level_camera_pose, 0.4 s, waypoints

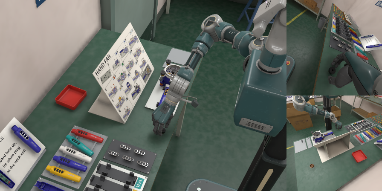R 150 1188 940, 0 100 0, -65 0 -76, 36, tips 15 21 124, 23 72 125, 7 72 125, -10 40 66, -21 39 60. Base. Camera 1963, 4 72 69, 100 -5 0
R537797485500600500435500424036t500500500i500500500m500500500r500500500l500500500 B500500500

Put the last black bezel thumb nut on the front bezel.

R537797485500600500435500424028t500504500i500495500m500495500 B500501500
